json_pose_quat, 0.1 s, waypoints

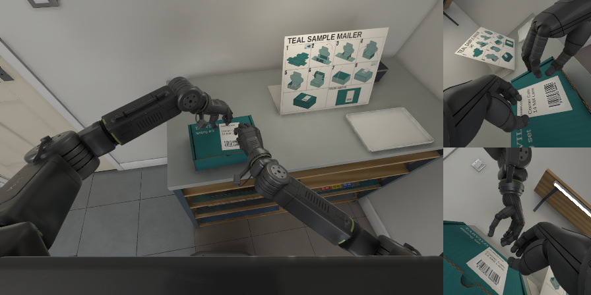R 492 -54 136, 66 21 -72, 69 21 69, 8, tips 13 30 103, 17 50 104, 4 51 105, -11 53 102, -23 54 92. L 548 1 129, 2 -3 -100, -50 87 -4, 28, tips 13 -20 104, 18 -60 105, 3 -61 105, -10 -62 102, -23 -64 92. Base. Head 0 57. Camera 123 0 647, 54 0 -84, 0 -100 0
{"right": {"position": [0.492, -0.054, 0.136], "rotation": [0.217, 0.550, 0.748, 0.303], "gripper": 0.008, "thumb": [0.013, 0.030, 0.103], "index": [0.017, 0.050, 0.104], "middle": [0.004, 0.051, 0.105], "ring": [-0.011, 0.053, 0.102], "little": [-0.023, 0.054, 0.092]}, "left": {"position": [0.548, 0.001, 0.129], "rotation": [0.005, -0.259, 0.966, -0.017], "gripper": 0.028, "thumb": [0.013, -0.020, 0.104], "index": [0.018, -0.060, 0.105], "middle": [0.003, -0.061, 0.105], "ring": [-0.010, -0.062, 0.102], "little": [-0.023, -0.064, 0.092]}, "base": [0.000, 0.000, 0.000], "head": [-0.001, 1.000]}

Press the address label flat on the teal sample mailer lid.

{"right": {"position": [0.502, -0.034, 0.111], "rotation": [0.212, 0.555, 0.749, 0.294], "gripper": 0.012, "thumb": [0.012, 0.027, 0.104], "index": [0.017, 0.052, 0.105], "middle": [0.004, 0.052, 0.104], "ring": [-0.011, 0.054, 0.102]}, "left": {"position": [0.573, -0.024, 0.104], "rotation": [0.000, -0.232, 0.973, 0.002], "gripper": 0.031, "thumb": [0.013, -0.017, 0.104], "index": [0.018, -0.061, 0.105], "middle": [0.003, -0.060, 0.105]}, "head": [0.010, 0.997]}
